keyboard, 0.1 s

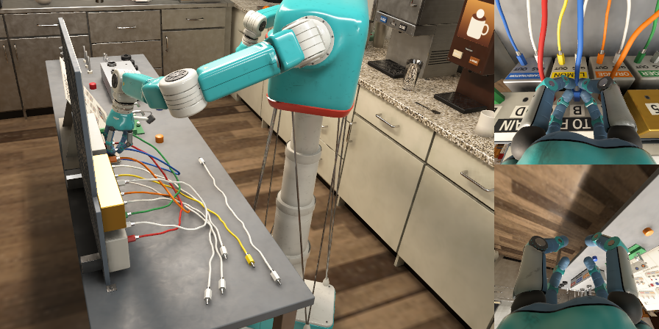R 16 637 1752, -19 97 14, -97 -17 -15, 38, tips 0 -25 123, 26 0 123, 0 26 123, -26 0 123. L -350 696 1183, -20 97 -10, 91 15 -39, 13, tips 0 11 121, 10 0 121, 0 -15 123, -16 0 123. Base. Camera 881, 3 52 85, 100 -6 0

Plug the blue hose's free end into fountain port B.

R> x1 L> s1 x13
